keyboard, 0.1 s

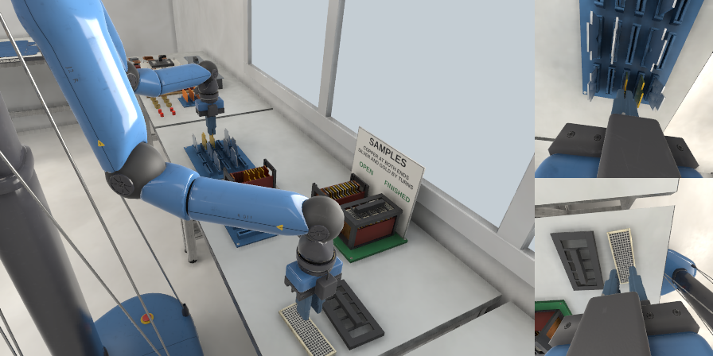R 94 596 458, 0 100 0, -86 0 -52, 20. L -200 596 1246, 0 100 0, -91 0 -42, 2. Base. Camera 1478, 1 54 84, 100 -2 0

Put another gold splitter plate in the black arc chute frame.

L> r2 x2
